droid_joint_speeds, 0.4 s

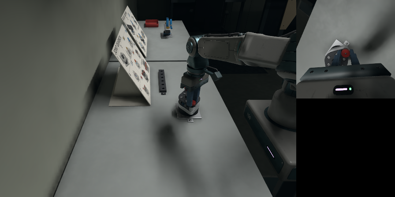R joints -58 61 -93 130 66 74 155, 419 -48 95, 0 0 -100, 71 70 0, 27. Torso joints 483. Camera 572 650 563, 3 -84 -55, -100 -2 -1

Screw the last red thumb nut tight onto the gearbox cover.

[0.02, -0.36, 0.23, -0.01, -0.22, -0.35, -1.82, 0.67, 0.002]
